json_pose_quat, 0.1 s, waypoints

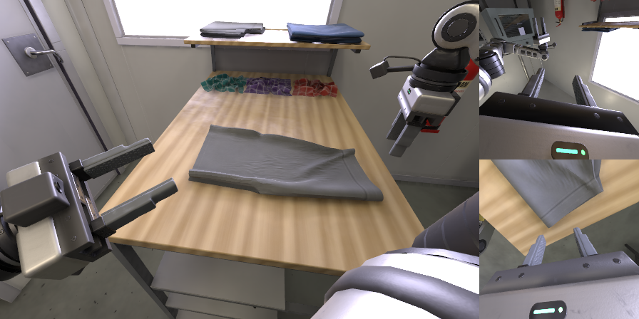R 214 -522 942, 0 0 -100, 51 -86 0, 55. L 314 -63 1029, 2 -99 10, 96 5 29, 56. Base. Head -34 40. Camera 110 -48 1191, 63 -43 -64, -56 -83 0
{"right": {"position": [0.214, -0.522, 0.942], "rotation": [0.002, -0.964, -0.267, 0.000], "gripper": 0.055}, "left": {"position": [0.314, -0.063, 1.029], "rotation": [0.601, 0.534, 0.405, -0.436], "gripper": 0.056}, "base": [0.000, 0.000, 0.000], "head": [-0.600, 0.699]}

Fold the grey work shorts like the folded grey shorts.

{"right": {"position": [0.215, -0.523, 0.942], "rotation": [0.001, -0.955, -0.297, -0.001]}, "left": {"position": [0.315, -0.063, 1.030], "rotation": [0.602, 0.534, 0.405, -0.435]}}
